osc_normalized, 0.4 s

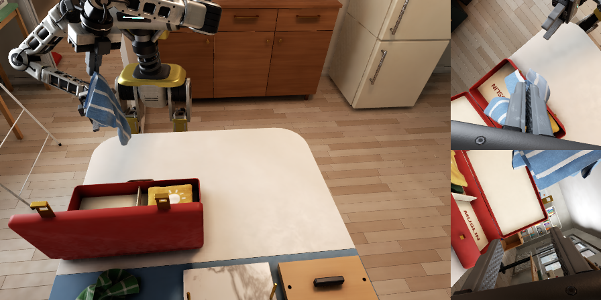R 383 -126 195, 94 33 10, -4 -17 98, 59. L 480 -26 441, -5 -34 -94, -69 69 -21, 4. Base. Camera 1200 312 841, -73 2 -68, 0 100 3

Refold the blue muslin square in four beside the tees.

[-0.037, 0.175, 0.028, 0.099, -0.343, 0.007, -0.07, -0.078, 0.007, 0.034, 0.025, -0.016, -0.202, 0.93, 0.000, 0.000, 0.000]
